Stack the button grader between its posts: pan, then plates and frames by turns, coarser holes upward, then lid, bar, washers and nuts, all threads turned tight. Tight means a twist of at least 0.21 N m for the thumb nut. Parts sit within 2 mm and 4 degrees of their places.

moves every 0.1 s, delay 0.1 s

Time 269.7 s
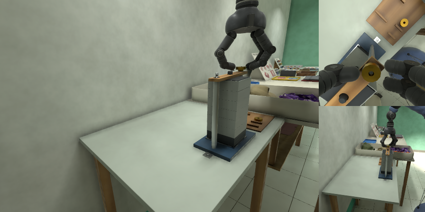C517 R565515382500600500600500502036t500470658i515528660m485529659e646397447

R501499499500454500500e502499500
R501499498500454500500
R501498498500455501500e503499500
R501498499500454501500
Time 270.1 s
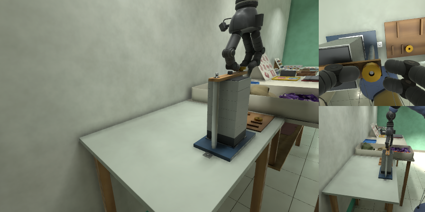C517 R565515382500600500580500560036t500470658i515528660m485529659e646396447

R501498499500454500500e502499500
R500499499500455500500
R500499498500454501500e501498498
R501500498500454501500
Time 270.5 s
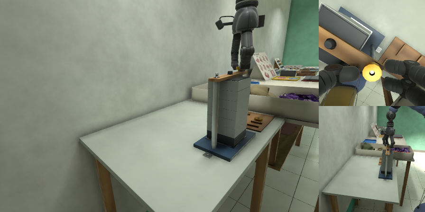C517 R565515383500600500522500597036t500470658i515528660m485529659e646394446

R501500499501454500500
R501500499501454500500e500499499
R500500498500456500500
R501499498500470500500
